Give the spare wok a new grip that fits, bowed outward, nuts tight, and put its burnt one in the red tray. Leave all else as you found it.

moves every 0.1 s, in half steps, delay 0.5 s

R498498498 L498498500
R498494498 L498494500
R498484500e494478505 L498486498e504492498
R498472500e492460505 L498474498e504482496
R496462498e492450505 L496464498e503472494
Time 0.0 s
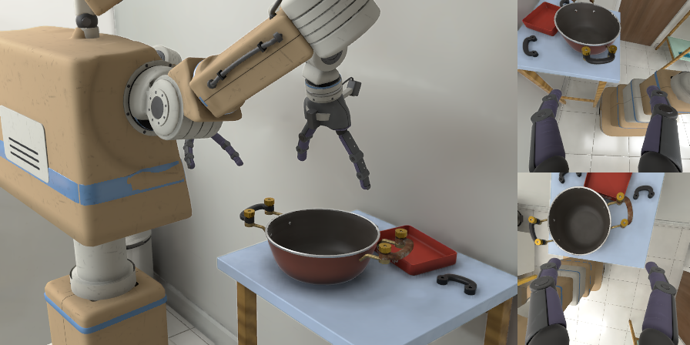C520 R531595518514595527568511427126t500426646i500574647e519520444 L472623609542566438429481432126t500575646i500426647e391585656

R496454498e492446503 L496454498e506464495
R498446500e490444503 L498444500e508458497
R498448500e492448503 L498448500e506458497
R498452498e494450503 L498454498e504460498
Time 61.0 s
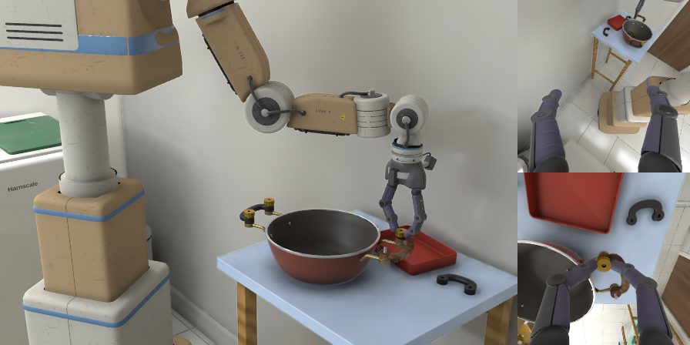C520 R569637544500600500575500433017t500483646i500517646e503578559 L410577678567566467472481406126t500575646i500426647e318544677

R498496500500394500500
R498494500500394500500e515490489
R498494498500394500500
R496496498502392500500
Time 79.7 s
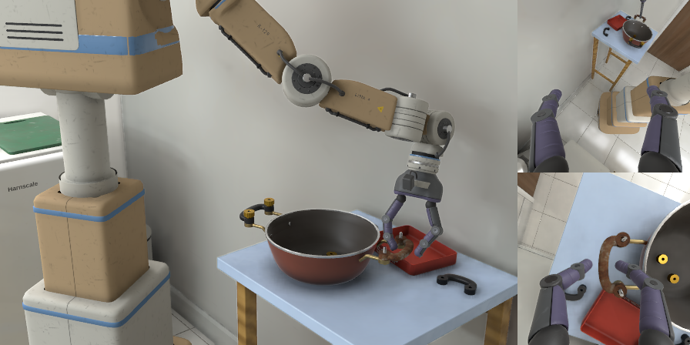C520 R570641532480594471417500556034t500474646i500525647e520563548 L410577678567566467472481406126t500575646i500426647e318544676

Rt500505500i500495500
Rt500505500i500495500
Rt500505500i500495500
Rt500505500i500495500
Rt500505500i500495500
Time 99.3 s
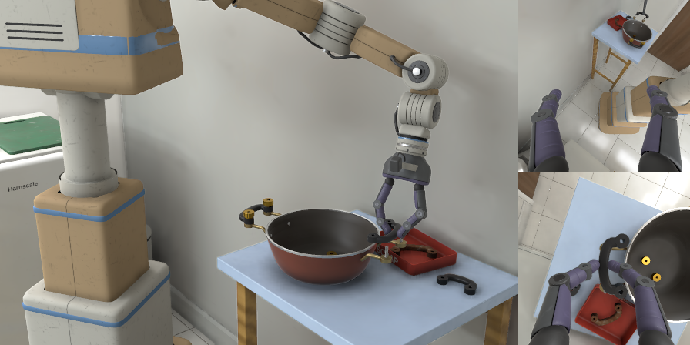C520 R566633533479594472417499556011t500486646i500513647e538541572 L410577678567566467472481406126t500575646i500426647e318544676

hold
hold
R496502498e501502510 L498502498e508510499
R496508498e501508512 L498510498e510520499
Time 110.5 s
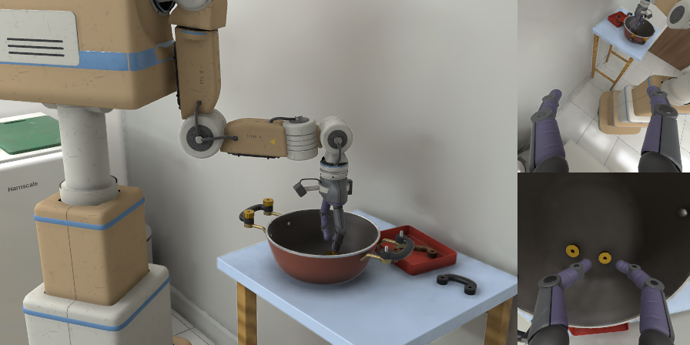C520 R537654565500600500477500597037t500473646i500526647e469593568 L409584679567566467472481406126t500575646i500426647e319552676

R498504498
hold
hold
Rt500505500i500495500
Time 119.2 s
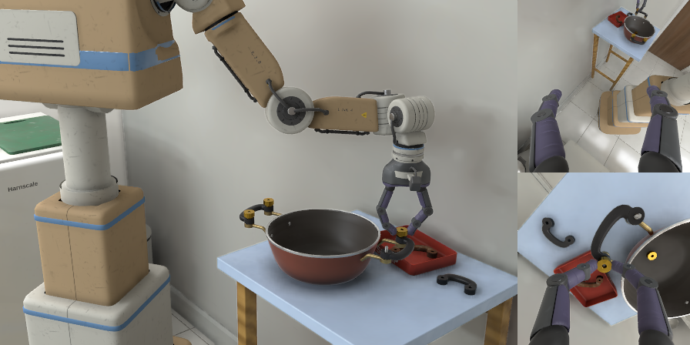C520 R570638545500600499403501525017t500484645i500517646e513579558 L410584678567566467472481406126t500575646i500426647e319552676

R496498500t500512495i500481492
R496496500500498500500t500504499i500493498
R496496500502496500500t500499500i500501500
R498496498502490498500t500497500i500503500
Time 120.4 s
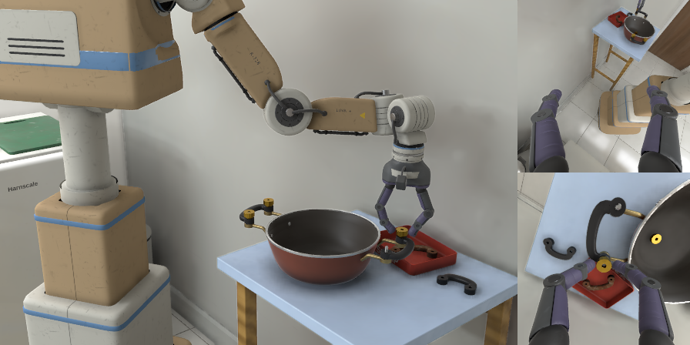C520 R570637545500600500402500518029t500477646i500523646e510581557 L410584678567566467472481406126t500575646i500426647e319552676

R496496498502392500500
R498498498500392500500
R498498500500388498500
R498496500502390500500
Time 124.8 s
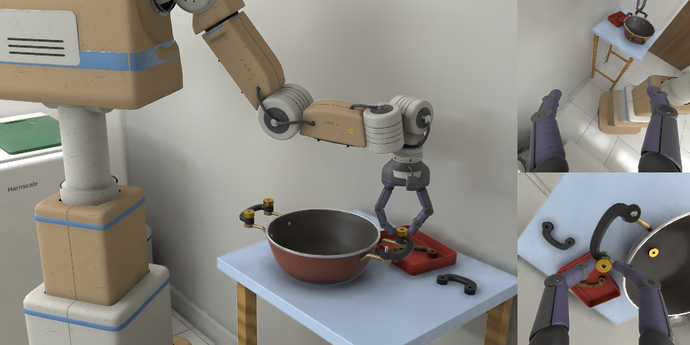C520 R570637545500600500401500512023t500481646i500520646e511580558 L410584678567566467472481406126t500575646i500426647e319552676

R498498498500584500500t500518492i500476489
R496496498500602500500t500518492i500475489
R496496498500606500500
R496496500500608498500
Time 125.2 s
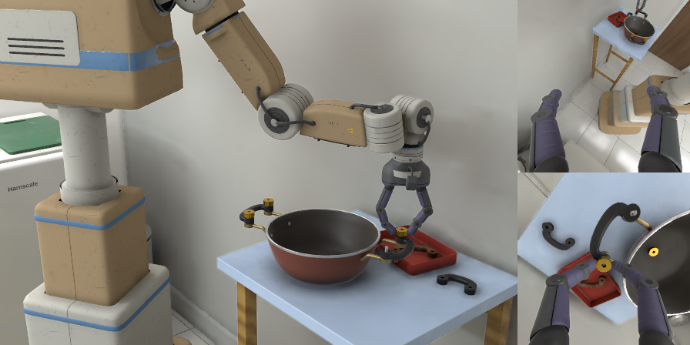C520 R570637545500600500401500514020t500482646i500518647e511580558 L410584678567566467472481406126t500575646i500426647e319552676

R498496500500608498500
R498496498500608500500
R498496498500608500500
R498496498500606500500
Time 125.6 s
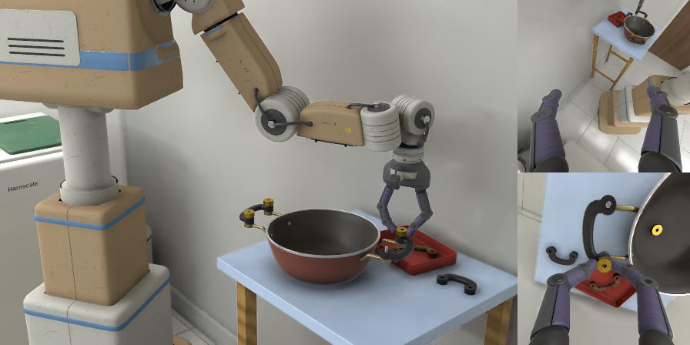C520 R570638545499600500427500568017t500484646i500517646e508582560 L410584678567566467472481406126t500575646i500426647e319552676

R498496498500606500500
R498496498500606500500
R498496500500606498500
R498496500498606498500
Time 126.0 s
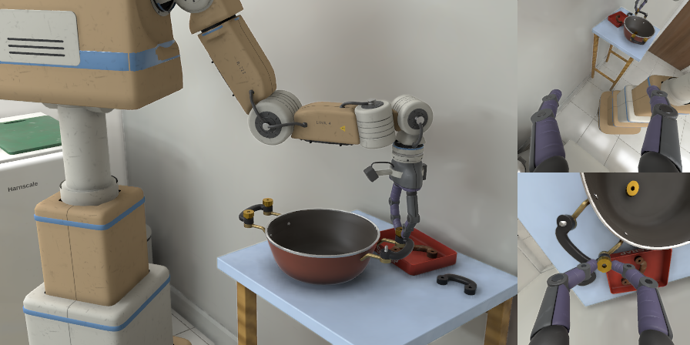C520 R570637545500600500499500600017t500484646i500517646e505584560 L410584678567566467472481406126t500575646i500426647e319552676

R498496498500608500500
R498496498500604500500
R498498498500606500500
R498496498500608500500
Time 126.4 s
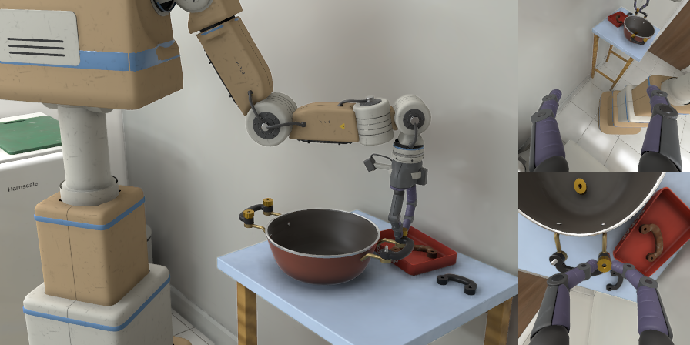C520 R570638545500600500571500570017t500484646i500517646e504584560 L410584678567566467472481406126t500575646i500426647e319552676

R498496498500608500500
R498498498500606500500
R498496498500604500500
R498496500500606500500
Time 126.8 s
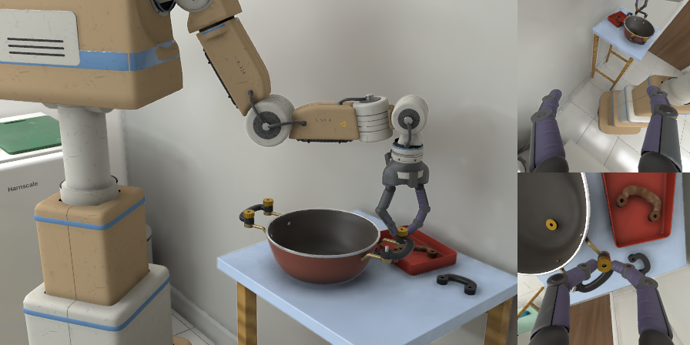C520 R570638545500600500600500499017t500484646i500517646e504584559 L410584678567566467472481406126t500575646i500426647e319552676

R498496500500608500500
R498498498500606500500
R498498498498604500500
R498496498498606500500
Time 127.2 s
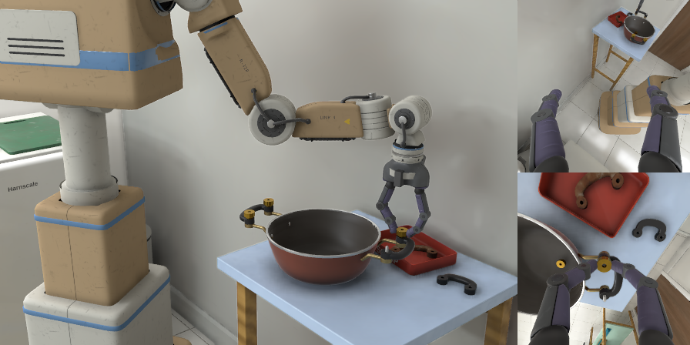C520 R570638545500600500575500434017t500484646i500517646e505584558 L410584678567566467472481406126t500575646i500426647e319552676

R498496500500606500500
R498498500500606500500
R498496500500608500500e512492503
R496496498500604500500e502498500
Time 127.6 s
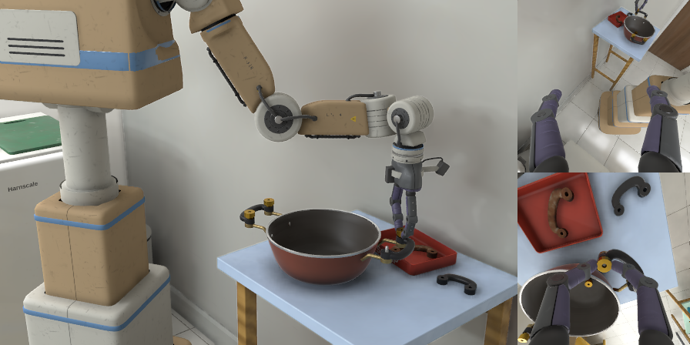C520 R570638545500600500495500400017t500484646i500517646e509581557 L410584678567566467472481406126t500575646i500426647e319552676

R496498498500608500500e500500500
R496498498500608500500e502500502
R496496498500606500500e500500502
R498496498500606500500e504498504
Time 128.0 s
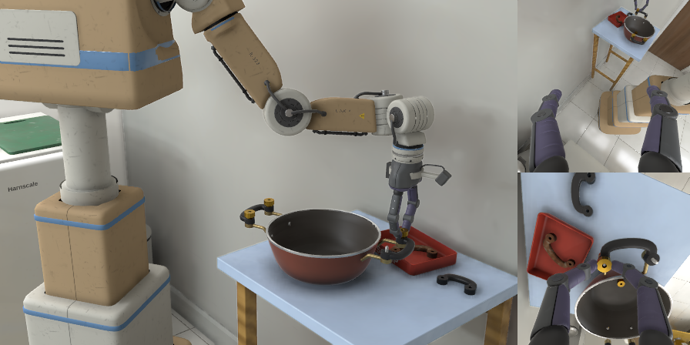C520 R570638545500600500425500434017t500484646i500517646e512579558 L410584678567566467472481406126t500575646i500426647e319552676

R498498500500598500500e506496503
R498496500500564500500
R498496500500524500500
hold
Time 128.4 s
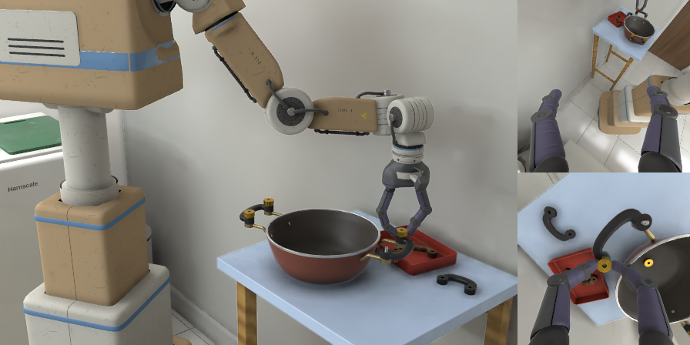C520 R570638545500600500400500508017t500484646i500517646e512579558 L410584678567566467472481406126t500575646i500426647e319552676

hold
Rt500513495i500481493
R498496498500498500500t500505498i500493498
R498498498500496500500t500499500i500501500
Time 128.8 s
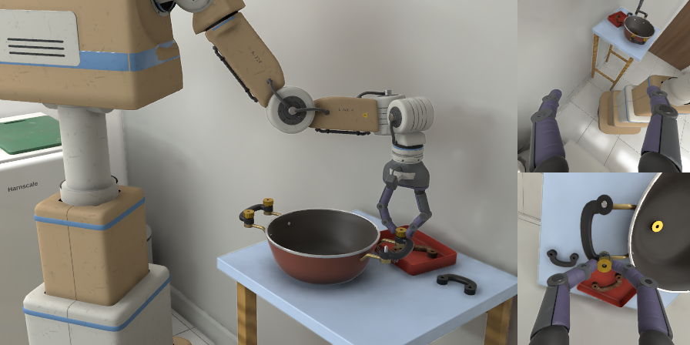C520 R570638545500600500421500561017t500484646i500517646e513579558 L410584678567566467472481406126t500575646i500426647e319552676

R496498498500490500500t500497500i500503500
R496498498502452500500t500495500i500504500
R498496498502412500500t500493500i500506500
R498496498500394498500i500503500
R498496498500392498500t500498500
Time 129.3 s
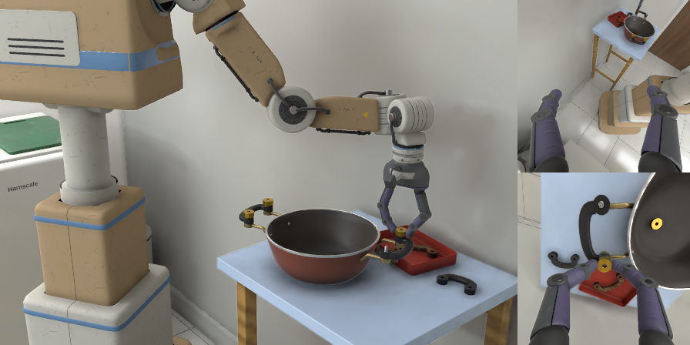C520 R570638545500600500420500561018t500483646i500518646e513579558 L410584678567566467472481406126t500575646i500426647e319552676

R498496498500392500500
R498496500500390500500
R496498500502388500500
R496498498502390498500
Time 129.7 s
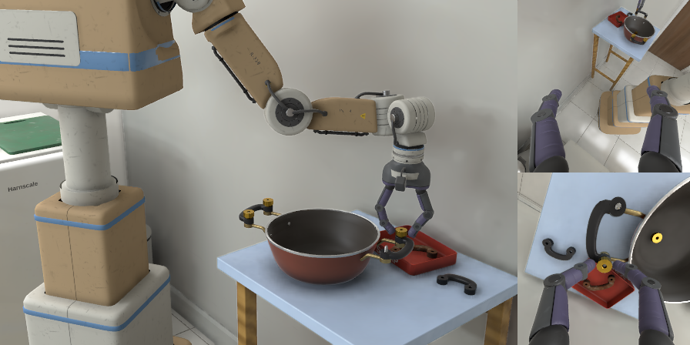C520 R570638545499600500402499520030t500477646i500523646e510581557 L410584678567566467472481406126t500575646i500426647e319552676

R498496498502390498500
R498496498500392500500
R498498498500388500500
R498498500502390500500
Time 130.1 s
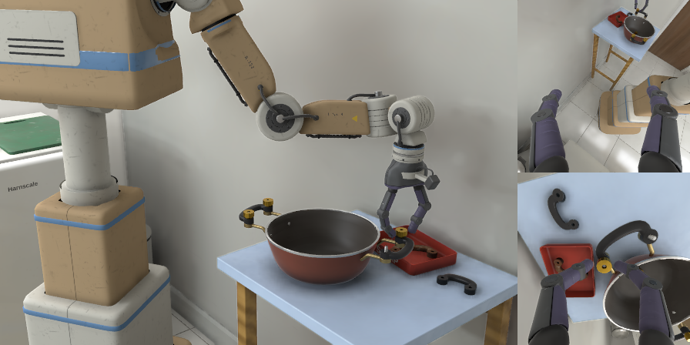C520 R570638545499600499418499443031t500476646i500524646e507583557 L410584678567566467472481406126t500575646i500426647e319552676

R498496500502390500500
R498496498500388498500
R498498498500392498500
R498498498500392500500
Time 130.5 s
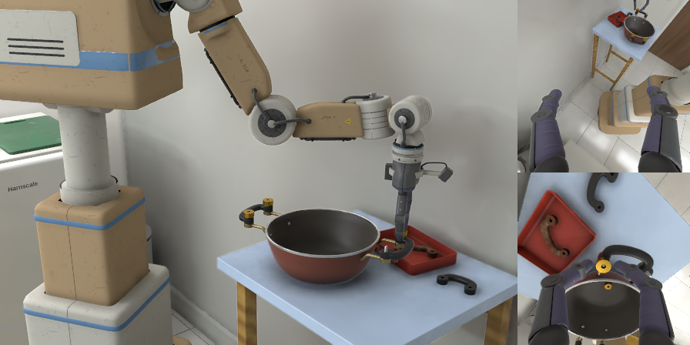C520 R570638545499600499487499401031t500476646i500524646e504584558 L410584678567566467472481406126t500575646i500426647e319552676

R498496498500388502500
R498496498502392500500
R498496498502392500500
R498496498500390500500
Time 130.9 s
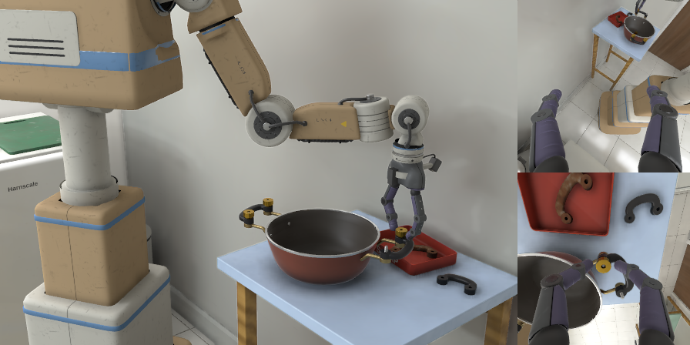C520 R570638545500600499564499423031t500476646i500524646e504585559 L410584678567566467472481406126t500575646i500426647e319552676

R498496498500390500500
R498498500500390500500e518490498
R498498500500392500500
R498496498500392500500
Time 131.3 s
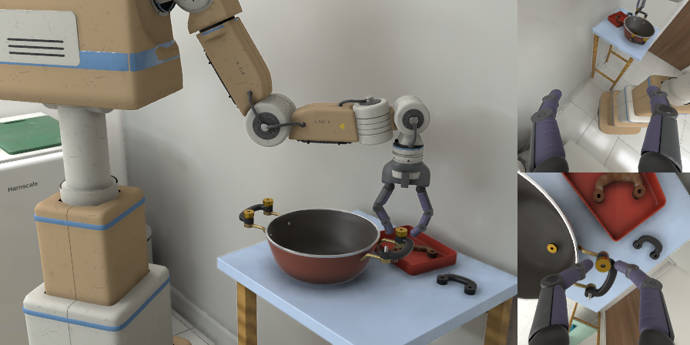C520 R570638545500600500600500494031t500476646i500524646e505584560 L410584678567566467472481406126t500575646i500426647e319552676

R496496498500392502500
R498496498500390502500
R498496498500390500500
R498496498502392500500
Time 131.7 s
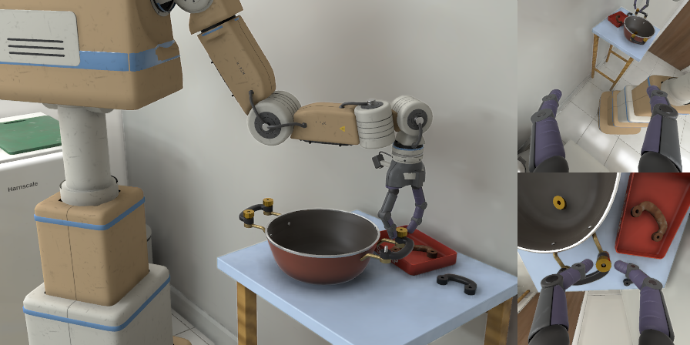C520 R570638545500600500579500562031t500476646i500524646e507583560 L410584678567566467472481406126t500575646i500426647e319552676

R496496500500390502500e510492495
R498496498500388500500e500500500
R496498498500390500500e498502502
R496496498500394500500e500500500
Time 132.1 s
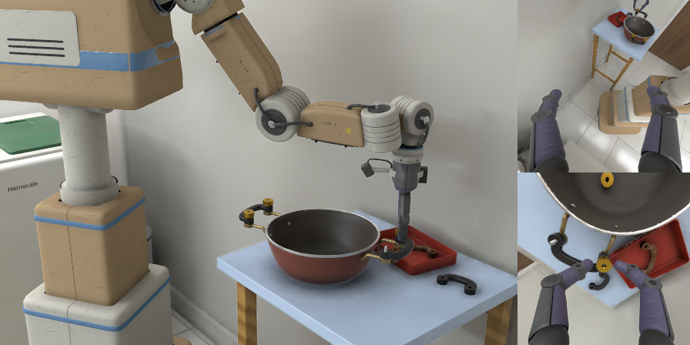C520 R570638545500600499499501600031t500476646i500524646e511580558 L410584678567566467472481406126t500575646i500426647e319552676

R498496500500418500500e498500502
R498496498500446500500
R498498498500468500500
R498496498500482500500e498502502
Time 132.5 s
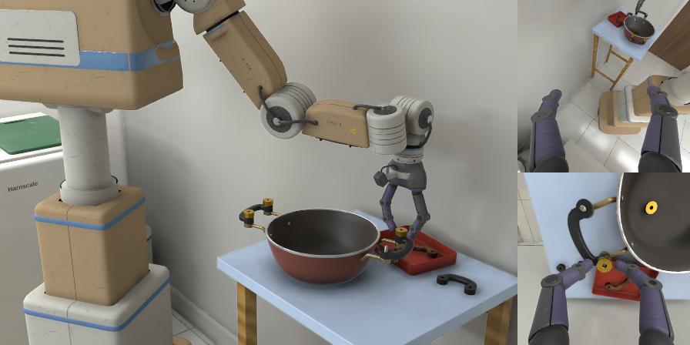C520 R570638545500600500426500567031t500476646i500524646e512579557 L410584678567566467472481406126t500575646i500426647e319552676

R498496498500492500500
hold
hold
hold
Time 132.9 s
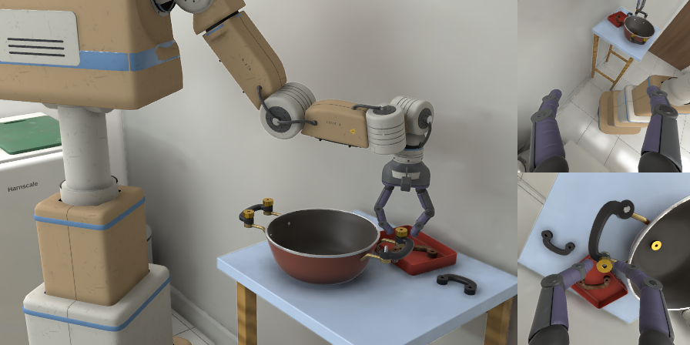C520 R570638545500600500402500519031t500476646i500524646e513579557 L410584678567566467472481406126t500575646i500426647e319552676

hold
R496496500t500505500i500495500
hold
R496496500t500505500i500495500
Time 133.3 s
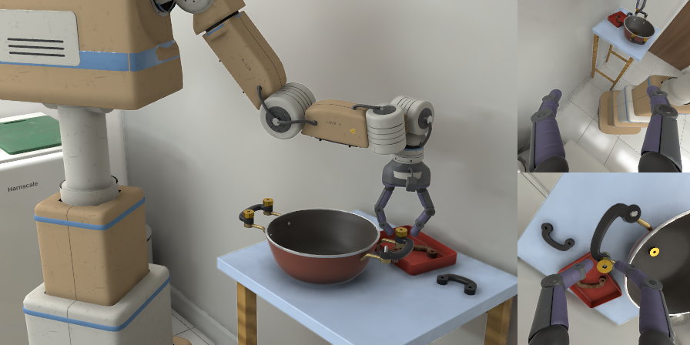C520 R570638545500600500401500514031t500476646i500524646e512579557 L410584678567566467472481406126t500575646i500426647e319552676

Rt500505500i500495500
R498496498502502500500t500505500i500495500
Rt500503499i500496499
Rt500509496i500486494
R496498500500508498500t500515493i500477489
R496498500500544498500t500517492i500475488
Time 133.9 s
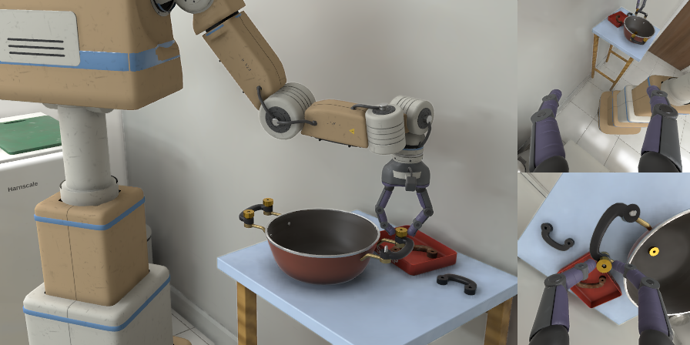C520 R570638545500600500401500514022t500481646i500519647e512579558 L410584678567566467472481406126t500575646i500426647e319552676

R498496498500584500500t500517493
R498496498500602500500
R498496500500606500500t500517493
R498496500500604500500
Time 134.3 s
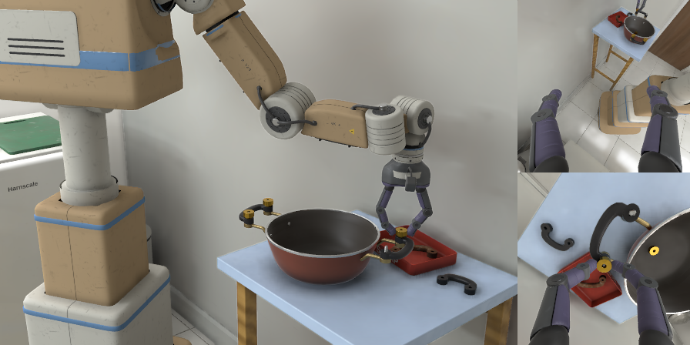C520 R570638545500600500401500515018t500483646i500517646e512580558 L410584678567566467472481406126t500575646i500426647e319552676

R498496498500602500500
R496496498500606500500
R496496498500606500500
R498496498500606500500
